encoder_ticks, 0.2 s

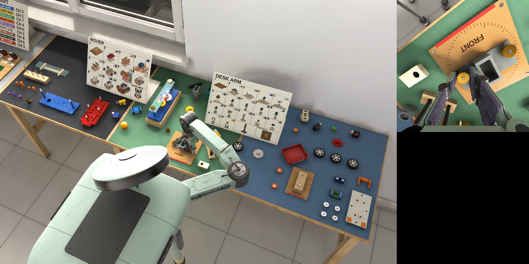R joints 55 92 -88 121 -87 91 -81, 637 42 35, 0 0 -100, 54 84 0, 28. Torso joints 591. Base. Camera -279 -469 1669, 51 26 -82, 41 -91 -3
2673,3093,1051,3429,1058,3084,1125,28,591,0,0,2048

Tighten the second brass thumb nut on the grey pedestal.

2672,3079,1058,3431,1047,3096,826,28,591,0,0,2048
